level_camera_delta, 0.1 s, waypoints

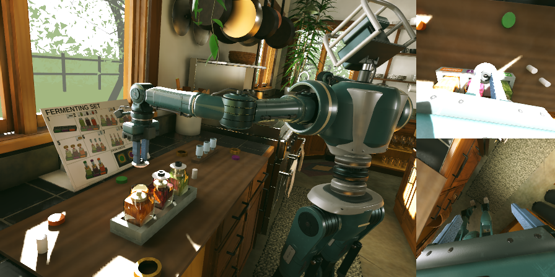R 581 222 1317, 0 100 0, 90 0 43, 110. L -184 320 786, -1 100 0, 55 1 84, 21. Base. Camera 476, 3 28 96, 99 -11 0

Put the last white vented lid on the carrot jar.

R500501500500500500500 L517467423501499499491 B500500500
